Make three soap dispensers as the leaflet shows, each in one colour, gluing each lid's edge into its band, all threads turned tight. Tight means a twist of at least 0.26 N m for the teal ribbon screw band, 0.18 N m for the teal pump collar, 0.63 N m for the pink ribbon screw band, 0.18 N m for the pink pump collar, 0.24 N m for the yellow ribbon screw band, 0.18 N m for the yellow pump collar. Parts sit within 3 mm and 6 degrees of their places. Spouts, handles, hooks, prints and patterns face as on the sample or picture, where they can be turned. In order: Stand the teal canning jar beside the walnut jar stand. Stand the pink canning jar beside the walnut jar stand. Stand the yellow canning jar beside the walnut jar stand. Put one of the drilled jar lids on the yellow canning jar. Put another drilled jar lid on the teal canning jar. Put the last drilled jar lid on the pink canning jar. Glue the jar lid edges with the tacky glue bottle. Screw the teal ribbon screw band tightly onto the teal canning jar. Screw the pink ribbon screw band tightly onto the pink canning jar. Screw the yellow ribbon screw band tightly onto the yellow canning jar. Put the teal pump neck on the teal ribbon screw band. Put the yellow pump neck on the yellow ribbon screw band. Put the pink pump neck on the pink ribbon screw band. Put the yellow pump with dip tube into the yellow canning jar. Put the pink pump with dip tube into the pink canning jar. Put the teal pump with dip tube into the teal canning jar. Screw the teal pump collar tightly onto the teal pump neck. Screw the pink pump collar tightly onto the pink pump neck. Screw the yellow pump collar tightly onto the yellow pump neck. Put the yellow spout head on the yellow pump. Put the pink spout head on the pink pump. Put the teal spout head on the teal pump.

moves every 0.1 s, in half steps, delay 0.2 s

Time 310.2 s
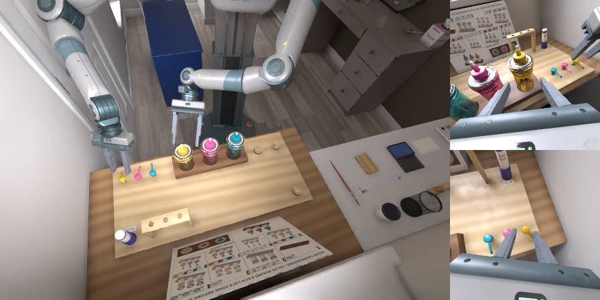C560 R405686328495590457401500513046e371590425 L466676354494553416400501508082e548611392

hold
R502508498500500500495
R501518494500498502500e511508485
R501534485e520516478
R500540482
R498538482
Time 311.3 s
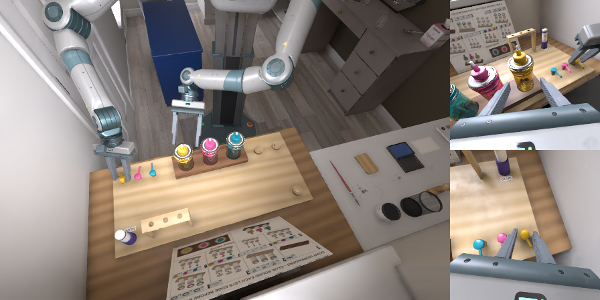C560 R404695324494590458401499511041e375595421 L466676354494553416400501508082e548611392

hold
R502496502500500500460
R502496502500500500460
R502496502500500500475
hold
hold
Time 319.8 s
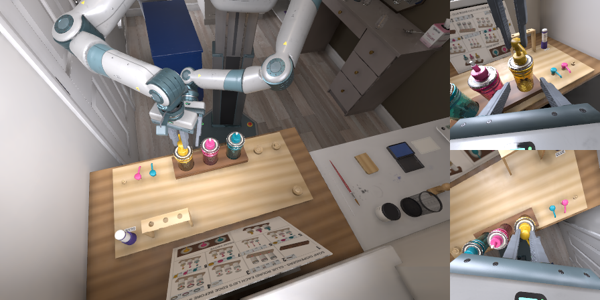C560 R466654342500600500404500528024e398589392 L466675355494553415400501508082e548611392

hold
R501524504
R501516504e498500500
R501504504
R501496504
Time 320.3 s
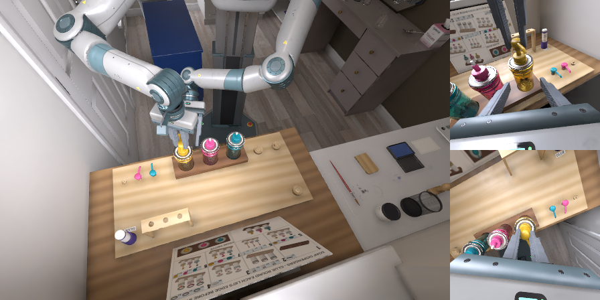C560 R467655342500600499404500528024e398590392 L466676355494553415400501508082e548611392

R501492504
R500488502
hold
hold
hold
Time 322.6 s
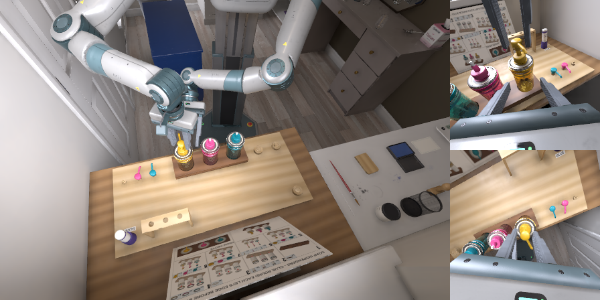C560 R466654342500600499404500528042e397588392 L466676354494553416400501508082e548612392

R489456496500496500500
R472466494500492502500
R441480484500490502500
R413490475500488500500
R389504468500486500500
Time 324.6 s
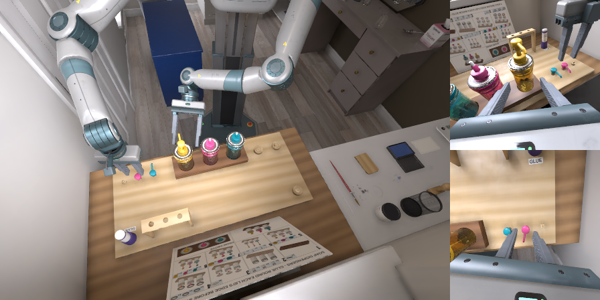C560 R419685327501600500400501497042e388593403 L466676354494553416400501508082e548611392

hold
R502508502
R503520504
R503536504
R505546503500502500500
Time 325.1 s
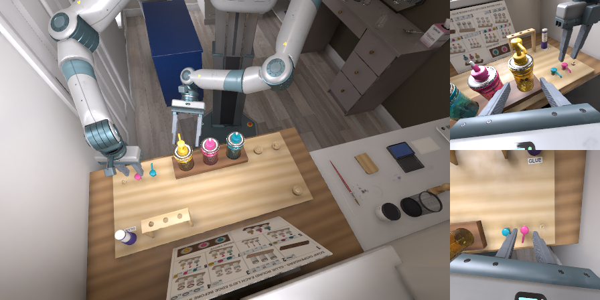C560 R419686327500600500400500497042e389593403 L466676354494553416400501508082e548611392

R502544502
R502534502
R502520502498500500500
hold
hold
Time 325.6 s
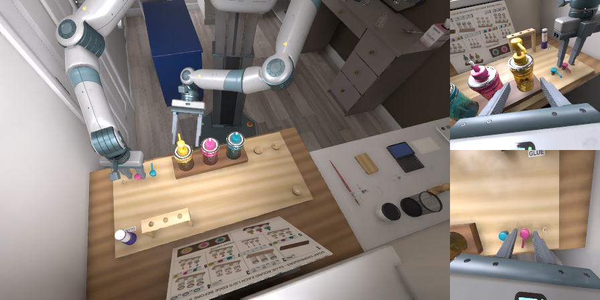C560 R419694327500600500400500497042e392597402 L466676354494553416400501508082e548611392

hold
hold
R500496502500500500460
R500496502500500500460
R500496502500500500475
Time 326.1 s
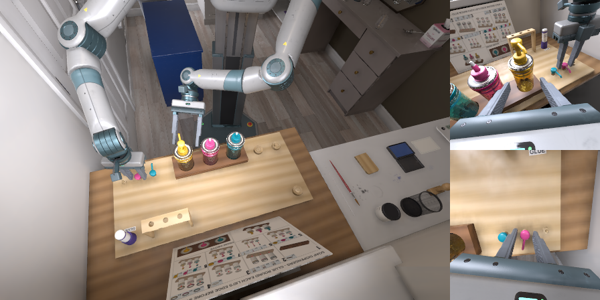C560 R419696327500600500400500497042e392598402 L466676354494553416400501508082e548611392

hold
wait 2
R503490504
R505478503e497488495
R515458505e491478496
R533434510500496500500
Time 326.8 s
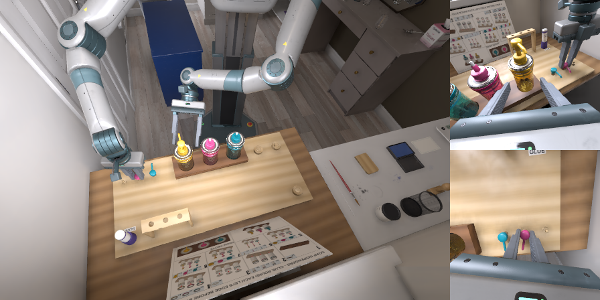C560 R419695327500600500400500497024e392598402 L466676354494553416400501508082e548611392

R552412516500494500500
R567396519500492500500
R576388523502490500500
R580384522502490500500
R581384524502490500500
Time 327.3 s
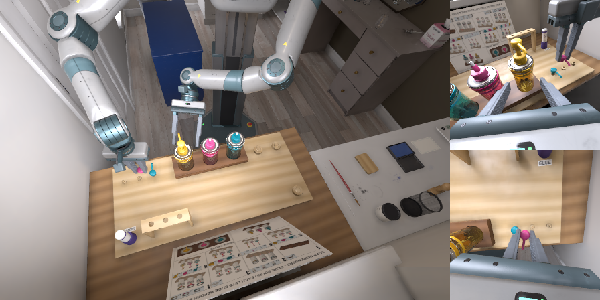C560 R427681329500600499400500494024e388592402 L466676354494553415400501508082e548611392

R581384524502490500500e505462474
R583386524502488500500e510460469
R587390525500488500500
R595400527500488500500
R606414529500490500500
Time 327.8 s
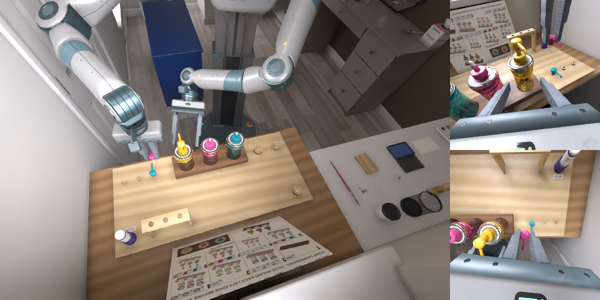C560 R443658333500600499401500487024e388585399 L466676354494553416400501508082e548611392

R617434533502488500500
R626456535502488500500
R632476538502488500500
R634494538500490500500
R628504537500490500500e581520455
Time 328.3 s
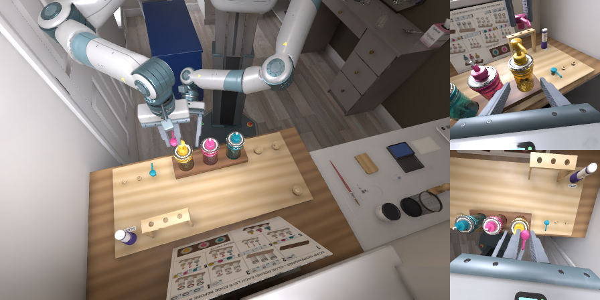C560 R465644339500600500402500479024e395581390 L466676354494553416400501508082e548611392

R615510533500492500500e575518460
R591514526500494498500
R559522518500496498500
R531522512
hold
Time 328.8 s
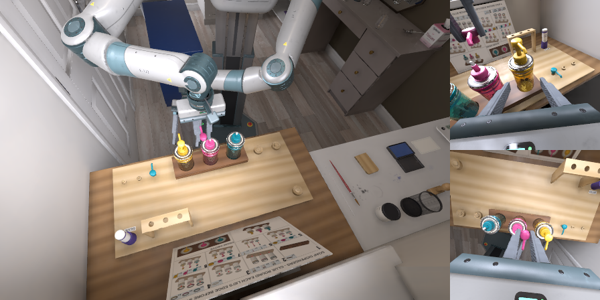C560 R487645345500600500404500473024e410585382 L466676354494553416400501508082e548612392

R505506503
hold
hold
hold
R506500511
R510500518
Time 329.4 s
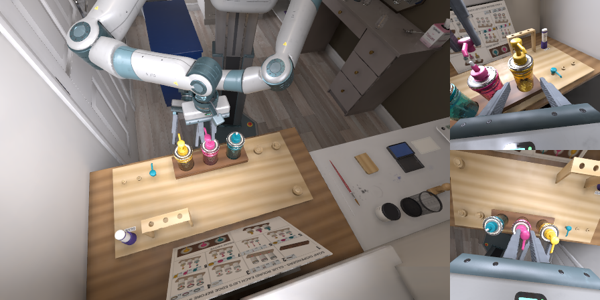C560 R490648346501600500404500472024e413587381 L466676354494553416400501508082e548612392

R513502526
R513502526500498500500
R510504520
R506506511
R503508505
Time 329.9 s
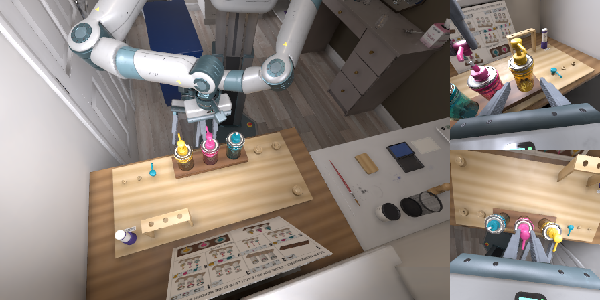C560 R491649348501600499404500472024e413588381 L466676354494553416400501508082e548612392

R503510504
R503510504
R502512502
R502512502
R502514502
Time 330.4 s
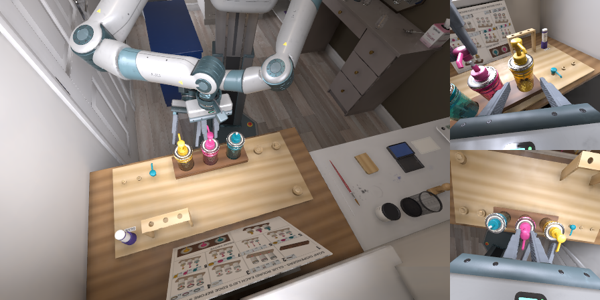C560 R492651350501600500404501472024e413589382 L466676354494553416400501508082e548612392

hold
hold
hold
hold
R501504504
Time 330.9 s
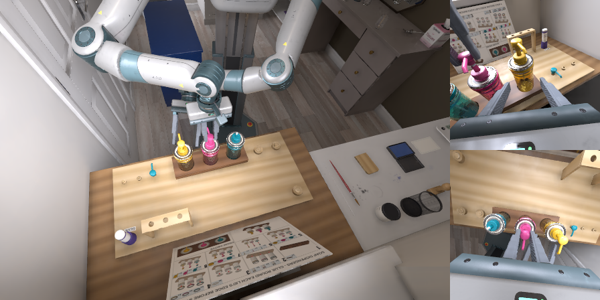C560 R492653349501600500404501472024e414590382 L466676354494553416400501508082e548612392

R501512504
R500520502
R502524502
R502530502
R500534502500500502500
R501534504
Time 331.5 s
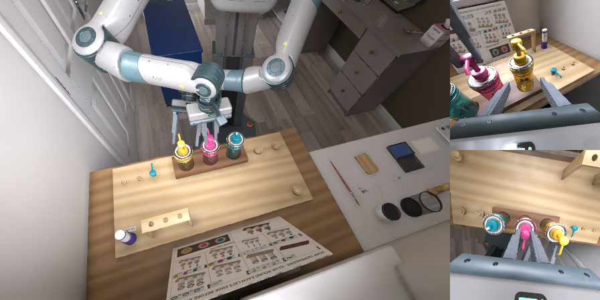C560 R492654350501600499404501472024e414591383 L466675355494553415400501508082e548611392

hold
R501526504
R501518504
R501506504
R501498504
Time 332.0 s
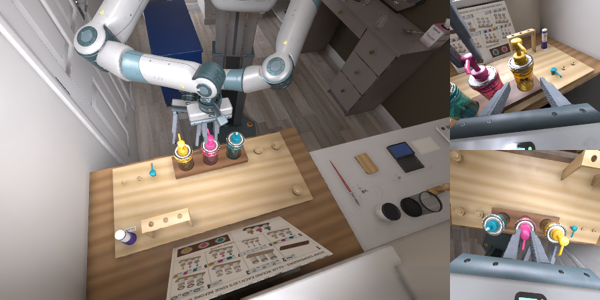C560 R492654349500600499404500472024e414591383 L466676355494553415400501508082e548612392

R501494504
R501490504
R501490504
hold
hold
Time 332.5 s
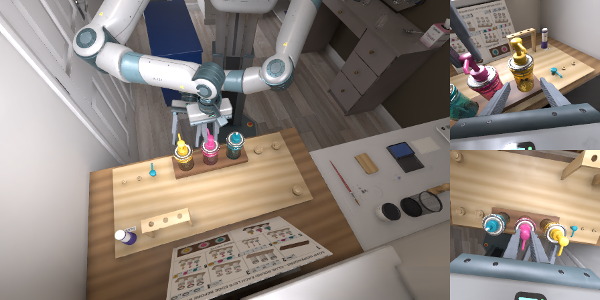C560 R492654349500600500404500472024e414591382 L466676354494553416400501508082e548612391

hold
hold
R502498502
R502502502
R502504502
R503504504
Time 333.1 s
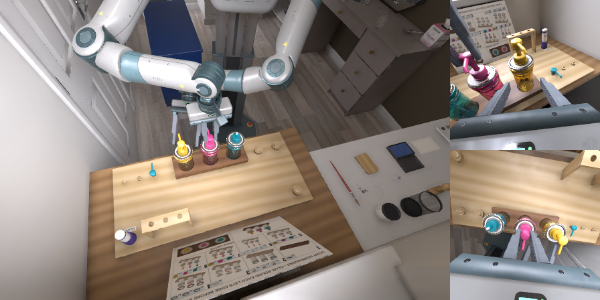C560 R492654349500600500404500472024e414591382 L466676354494553416400501508082e548612392

hold
R503500504
R502500502
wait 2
R502500502500500500518 L504496511
R502498502 L507494525
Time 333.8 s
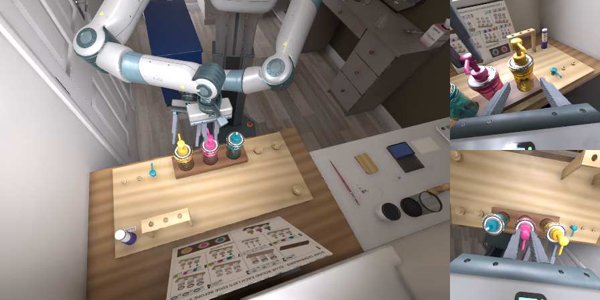C560 R492654349500600500404500472024e414591382 L466676355494553416400501508082e548612392

R503488504 L513492552
R503472504 L517488574
R501458504 L532488577e513512505
R498450502 L546486564e526508499
R487456499 L563490530e546500484
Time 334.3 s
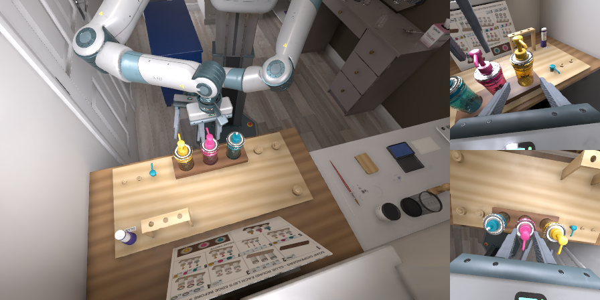C560 R492652349500600500404500472042e414591382 L468675362493553416400500508082e549613392

R469466490 L571492500e559494478
R439480482 L563496481e556490476
R411488473 L546496476
R387494468 L526498487
R374498465e419472543 L511498494
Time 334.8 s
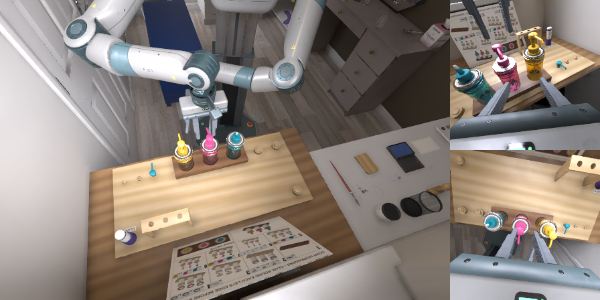C560 R486646347500600500404500471042e411586382 L480673366493553416400500508082e557613390

R368498462
R368498462
R367500460 L504498501
R370504462
R374522463
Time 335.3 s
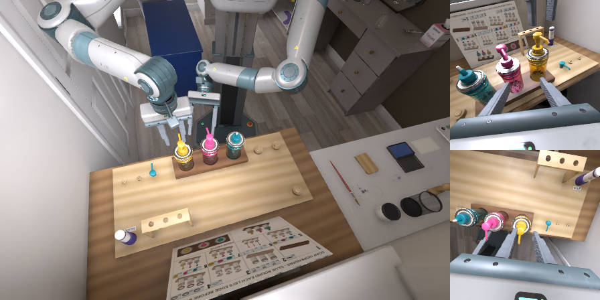C560 R460645340500600500404500471042e395581391 L482673364494553416400501508082e560612389

R383544467
R405576473
R431602482
R459622490e509544512
R481632496e520550506
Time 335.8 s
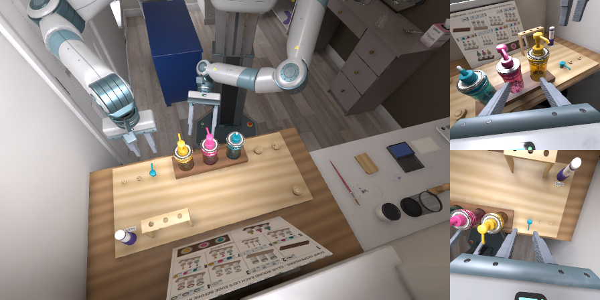C560 R437654332501600500404501472042e385580399 L482673364494553416400501508082e560612389

R494630499
R500620502
R501594504
R500566502
R502534502
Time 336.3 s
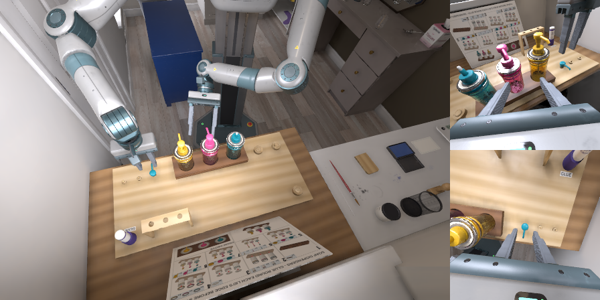C560 R433679331500600501404500472042e388590401 L482673364494553416400501508082e560612389

hold
R502502502
hold
hold
R502508502
R502522502
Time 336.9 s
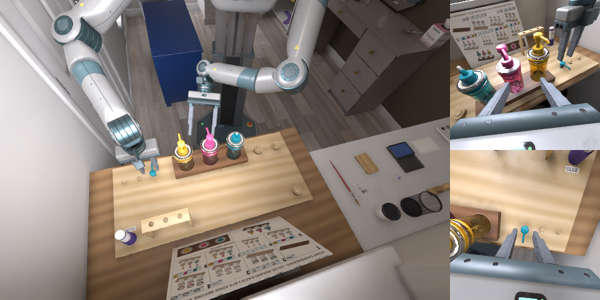C560 R433686331500600500404500472042e391594401 L482673364494553416400501508082e560612389

R504538501
R504548501
R503544504
R503536504
hold
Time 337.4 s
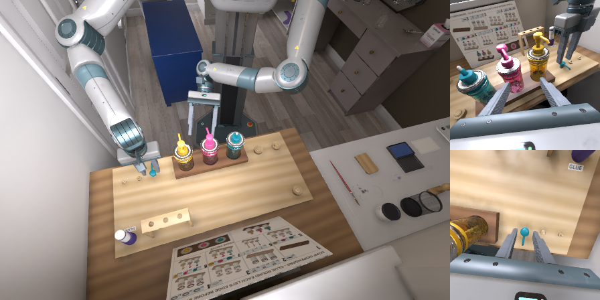C560 R433691331500600500404500472042e393596401 L482673364494553416400501508082e560612389

hold
hold
hold
R502498502500500500460
R502498502500500500460
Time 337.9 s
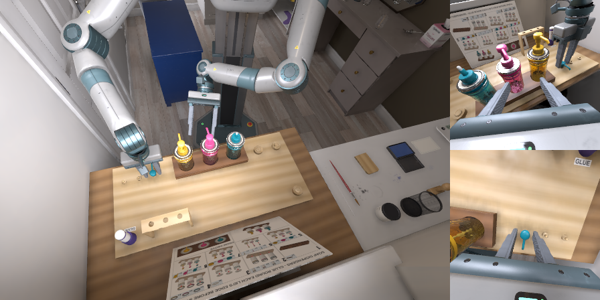C560 R433696331500600500404500472042e394599401 L482673364494553416400501508082e560612389

R502498502500500500463
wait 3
R500496502
R502484502
R507464503
R520432506e484470493
R535404511e482460490
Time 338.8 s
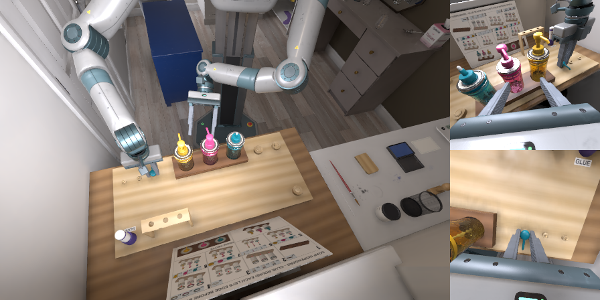C560 R433696331500600500404500471024e394599401 L482673364494553416400501508082e560612389

R546380515e481452488
R555368519e487452484
R559360520e494452479
R561360520e499452476
R568362521e508454470
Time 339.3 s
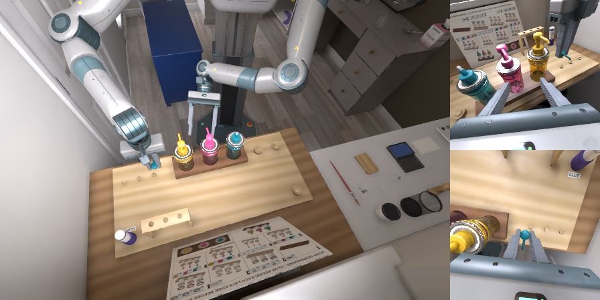C560 R440678333500600499404500472024e390591400 L482673364494553415400501508082e560612389

R576368523e517458464
R594386528e532468457
R611406532
R628434537
R639460541
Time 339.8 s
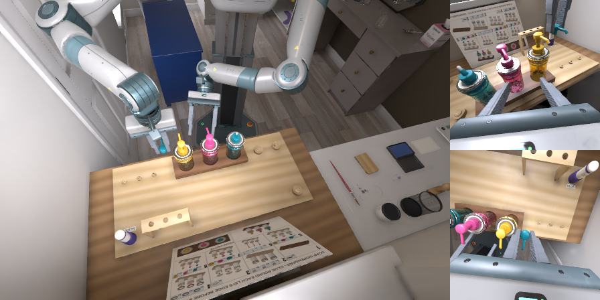C560 R453651337500600499404500472024e391582395 L482673364494553416400501508082e560613389

R645482541
R648496543
R648502543
R648506543e608520451
R648506543
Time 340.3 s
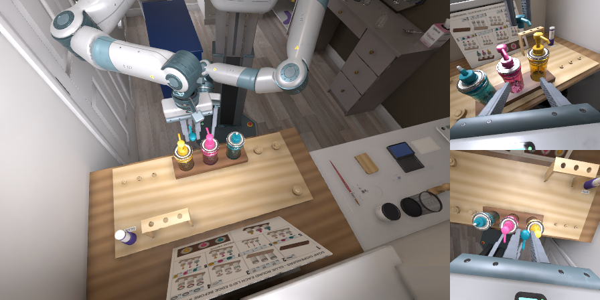C560 R480643344500600500404500472024e406583384 L482673364494553416400501508082e560612389

R646506543
R637506541
R622508536
R587516527
R553522518
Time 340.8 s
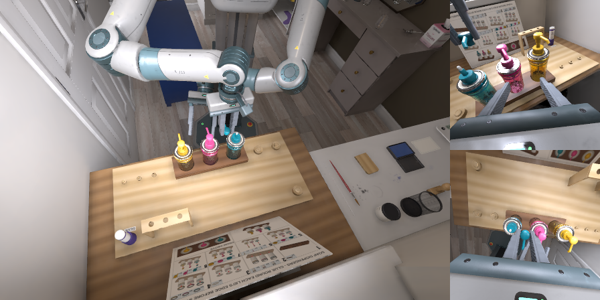C560 R509645352500600500404500472024e428588375 L482673364494553415400501508082e560613389

R524520509500502498500
hold
hold
hold
hold
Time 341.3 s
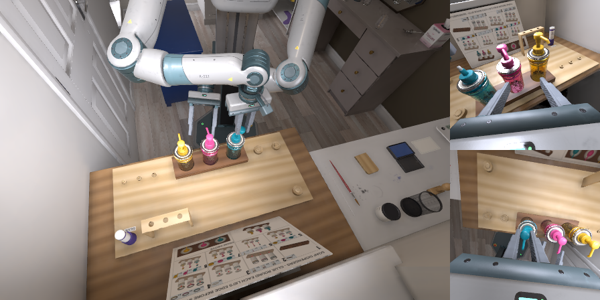C560 R520648355500600500404500472024e438591374 L482673364494553416400500508082e560613389

R495500507
R486500511500498502500
R481502516
R479502517
R484504513500498500500
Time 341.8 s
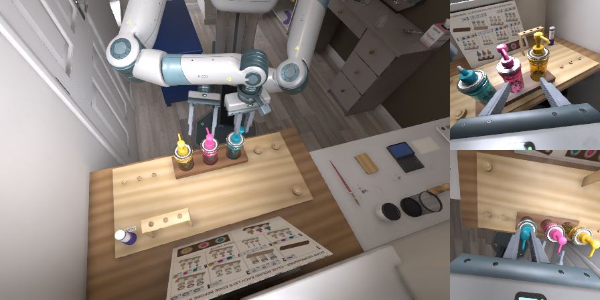C560 R519648356500600500404500472024e437591374 L482673364494553416400500508082e560613389

R491506508
R499508504
R503510504
R502510502
R502510502
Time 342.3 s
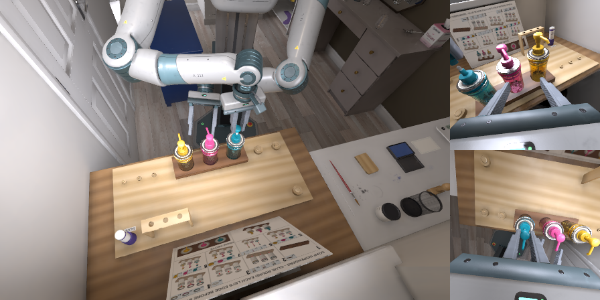C560 R517650357500600500404500471024e434592375 L482673364494553416400501508082e560612389

R500512502
R500514502
hold
hold
hold
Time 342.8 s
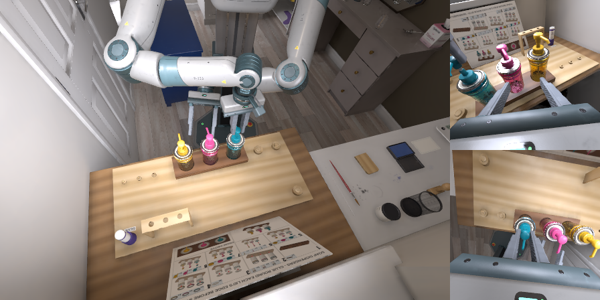C560 R517653357500600500404500471024e434594376 L482673364494553416400501508082e560612389

hold
R503506504
R503512504
R503520504
R502522502
R500530502
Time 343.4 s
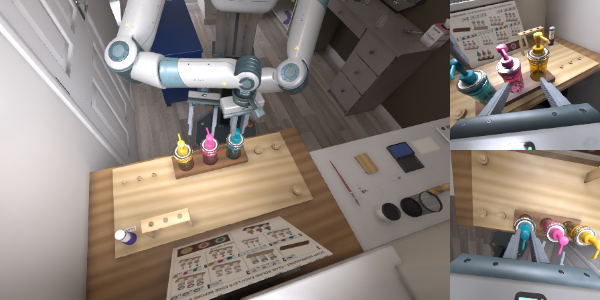C560 R517654357500600500404500471024e434594376 L482673364494553416400501508082e560612389

R500534502
R500536502
R500532502
R500526502
R499518504
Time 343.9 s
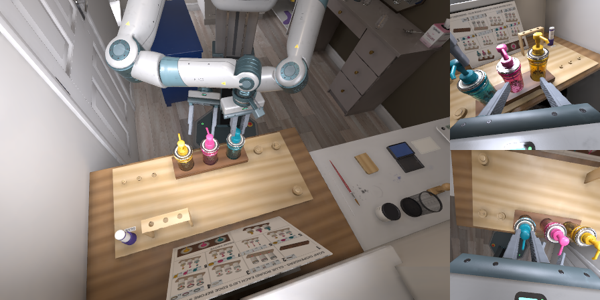C560 R517654357500600499404500471024e435595376 L482673365494553415400501508082e560612389

R499506504
R498498502
R500494502
R500490502
hold
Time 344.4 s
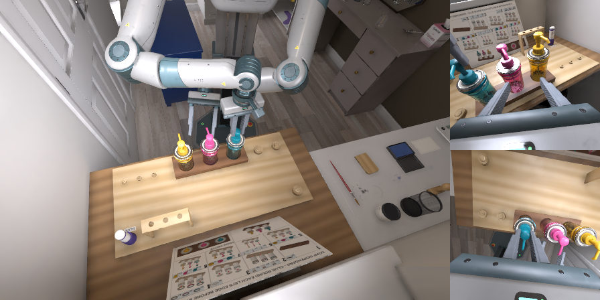C560 R517654357501600500404501471024e434595376 L482673364494553416400501508082e560613389

hold
hold
hold
hold
R502500502
R502502502
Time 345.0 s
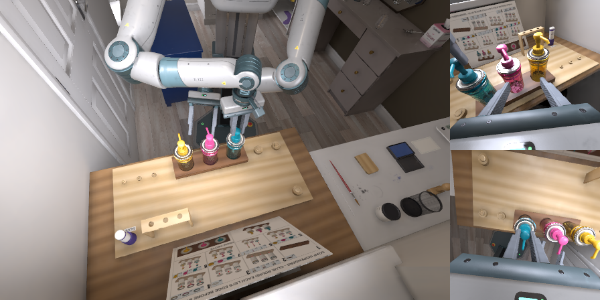C560 R517653357500600500404500471024e434594376 L482673364494553415400501508082e560612389

R500504502
R500504502
hold
hold
hold
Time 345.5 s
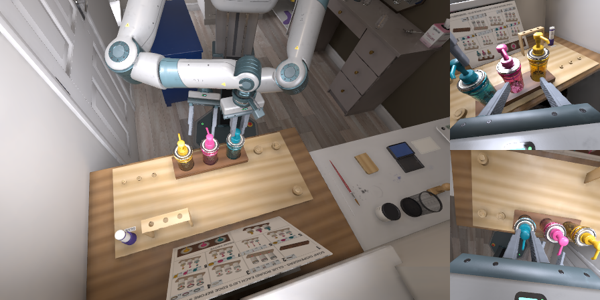C560 R517654357500600500404500471024e434595376 L482673364494553416400501508082e560612389

hold
hold
R502502502
hold
hold
R502502502498500500518
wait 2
R501498504500500500500
R501492504
